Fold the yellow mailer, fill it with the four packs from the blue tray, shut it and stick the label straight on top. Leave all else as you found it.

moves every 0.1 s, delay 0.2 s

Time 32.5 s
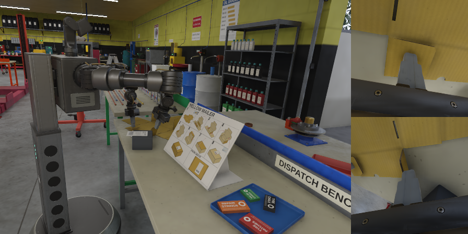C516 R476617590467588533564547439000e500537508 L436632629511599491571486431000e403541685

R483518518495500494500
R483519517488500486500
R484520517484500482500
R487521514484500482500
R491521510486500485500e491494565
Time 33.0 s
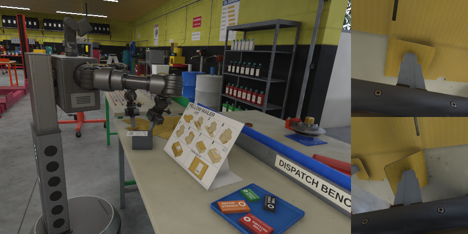C516 R467626599475594524568534435000e501541527 L436632629511599491571486431000e403541685

R495517506491500490500e491499546 L501512499500499501500
R498511504495500495500e494499526
R500505502e498500508 L501511499
R502501500e500499500 L501509499
R505493497 L500501501
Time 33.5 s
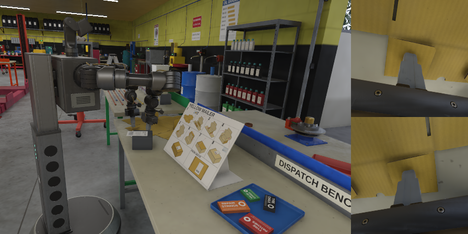C516 R464632601490599510572514432000e499539547 L436632629510599491571487431000e403541685

R510484493 L497492503
R517477485 L491481509
R524475478500500499500 L483473515
R533480472497500497500 L473476525501500501500e478475524
R539487470495500495500 L467483532502500503500e474478526
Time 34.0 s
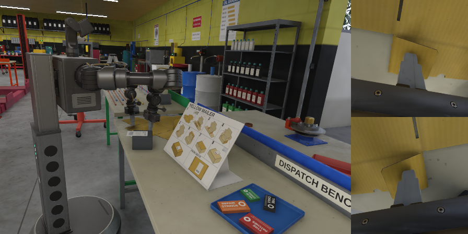C516 R470624596490599510571514431000e500534538 L433626632510599491572486432000e400537689

R533494477495500495500 L468490534504500505500
R521498485 L474494530504500505500
R509499494498500498500 L485496518503500504500
R503500497499500499500 L493499507502500502500
hold
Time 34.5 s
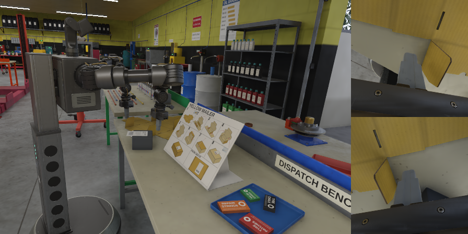C516 R482621586496600504572506431000e501529530 L420621646504600496572494431000e390529698

hold
hold
R499501501499511500540 L510502510501500501540
R499502501499524500540 L523503519501500502540
R500504501498540499540 L539506527503500502540
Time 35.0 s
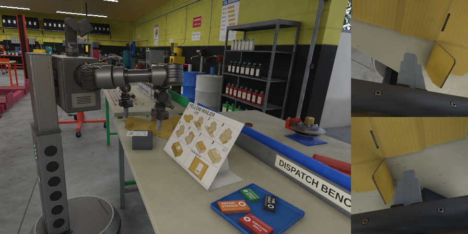C516 R482621586496600503570505428000e501529530 L421621647504600497572495431000e391529697

R501505500498549499540e499502506 L551509526504501502540
R501505500497552499540e499493509 L559512515505501501540
R499505501497552500540e499493510 L561515502504500499540
R492508503497556500540e499502514 L558518494504500498540
R485512507497559500529e498513519 L551519492504500497540
